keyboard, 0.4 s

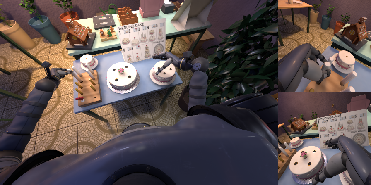R 98 423 389, -79 62 -1, -11 -12 99, 96, tips 15 -12 123, 21 106 124, 4 106 125, -13 107 122, -28 104 102. L -479 507 410, 32 64 70, 91 0 -42, 8, tips 15 -30 124, 15 -62 125, 7 -44 65, -10 -41 58, -21 -40 53. Base. Head -16 64. Camera 695, 0 90 43, 100 0 0

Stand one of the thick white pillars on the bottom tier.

L> d3 r91 w1 x8 middle 0 -1 0 ring -1 -2 -1 little -1 -2 -1
